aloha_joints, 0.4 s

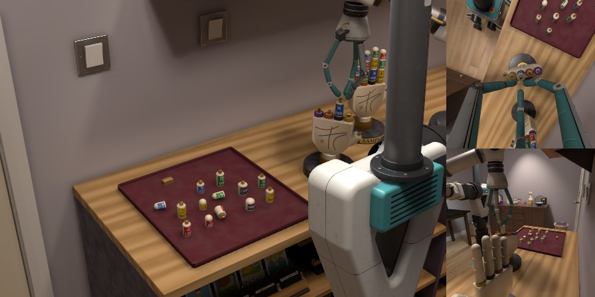R joints 107 72 -77 106 104 -110 46, 518 -429 228, -2 7 -100, 99 -14 -3, 16, tips 0 -16 198, 11 7 198, -12 7 198. Torso joints 267. Base. Camera -454 647 873, 71 -51 -49, -59 -81 -1
[1.874, 1.264, -1.343, 1.858, 1.816, -1.919, 0.801, 0.09, 0.000, -0.016, 0.198, 0.011, 0.007, 0.198, -0.012, 0.007, 0.198, 0.267, 0.000, 0.000, 0.000]

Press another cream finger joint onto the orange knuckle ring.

[1.922, 1.254, -1.363, 1.837, 1.832, -1.941, 0.798, 0.19, 0.000, -0.023, 0.199, 0.020, 0.012, 0.199, -0.020, 0.012, 0.199, 0.266, 0.000, 0.000, 0.000]
